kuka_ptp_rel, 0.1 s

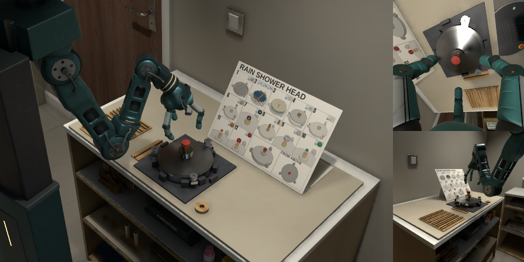R joints 24 16 143 -25 -113 -162, 378 -183 203, 13 -8 -99, -50 86 -14, 90, tips 0 -54 153, 46 27 152, -46 27 153. Torso joints 675. Base. Camera -667 -927 1171, 66 43 -61, 57 -82 3

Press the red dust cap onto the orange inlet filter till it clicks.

PTP_REL {A1 -0.04, A2 0.10, A3 0.81, A4 -0.24, A5 -0.35, A6 -0.33}
GRIP(92.0)
